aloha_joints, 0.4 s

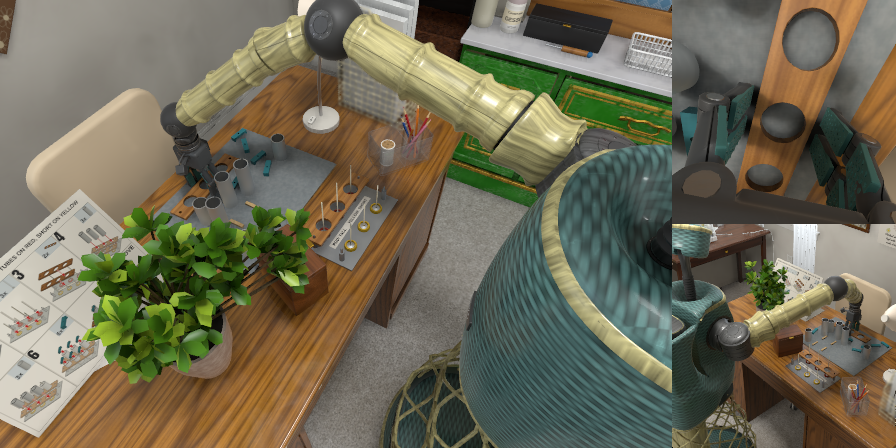R joints 104 21 26 59 -40 -54 -69, 951 -328 25, -1 0 -100, 99 -15 -1, 68. Torso joints 646. Base. Camera 296 335 942, 21 -56 -80, -95 -32 -3
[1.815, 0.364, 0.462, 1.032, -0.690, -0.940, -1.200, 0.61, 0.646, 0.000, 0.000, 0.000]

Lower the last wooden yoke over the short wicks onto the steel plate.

[1.818, 0.365, 0.461, 1.037, -0.691, -0.937, -1.198, 0.41, 0.646, 0.000, 0.000, 0.000]
